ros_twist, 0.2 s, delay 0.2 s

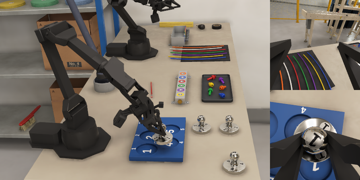R 371 -496 87, 47 13 -87, 29 -96 1, 26. L 272 507 258, 92 -37 -14, -36 -93 10, 66. Camera 611 -1611 777, -25 87 -42, 97 24 -8

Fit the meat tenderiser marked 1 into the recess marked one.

right_twist: {linear: {x: -0.089, y: -0.026, z: -0.051}, angular: {x: 0.03, y: -0.01, z: -0.01}}
right_gripper: {position: 0.016}
left_twist: {linear: {x: 0.000, y: 0.000, z: 0.000}, angular: {x: 0.00, y: 0.00, z: 0.00}}
left_gripper: {position: 0.066}
